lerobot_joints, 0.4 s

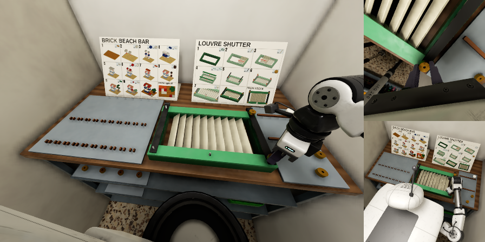R joints 111 110 -66 128 120 -95 147, 493 -217 891, 0 0 -100, 82 -57 1, 25. Torso joints 447. Base. Camera 249 18 1240, 68 16 -72, 22 -97 0
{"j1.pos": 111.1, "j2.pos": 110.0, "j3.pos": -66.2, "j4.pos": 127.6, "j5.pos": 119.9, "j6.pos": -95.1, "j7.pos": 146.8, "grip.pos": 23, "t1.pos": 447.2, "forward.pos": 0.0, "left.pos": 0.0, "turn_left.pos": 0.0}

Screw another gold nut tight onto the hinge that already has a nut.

{"j1.pos": 111.6, "j2.pos": 111.2, "j3.pos": -66.7, "j4.pos": 127.5, "j5.pos": 120.6, "j6.pos": -94.0, "j7.pos": 160.0, "grip.pos": 37, "t1.pos": 447.8, "forward.pos": 0.0, "left.pos": -0.1, "turn_left.pos": 0.0}
